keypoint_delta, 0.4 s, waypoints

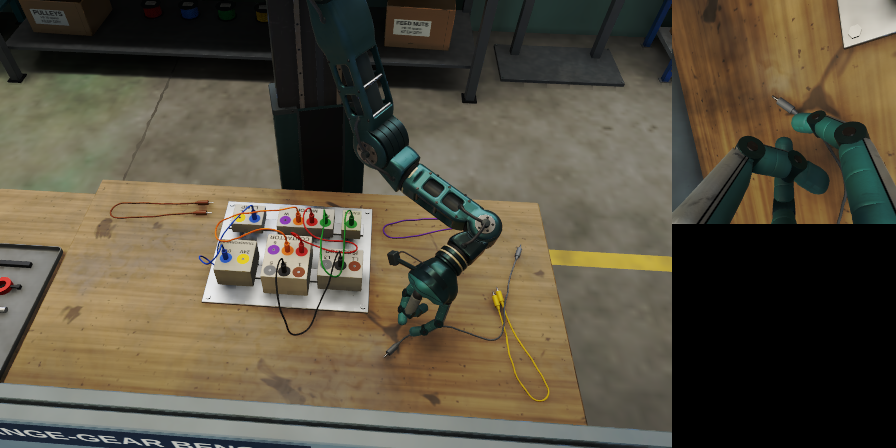R 142 958 524, -40 85 -35, 65 53 55, 26, tips 0 29 107, 15 9 152, -15 9 152. Base. Camera 1866, 0 77 63, 100 0 0

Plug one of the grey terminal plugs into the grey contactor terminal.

R500521507498490485498499493t500500500i500500500m500500500 B500500500
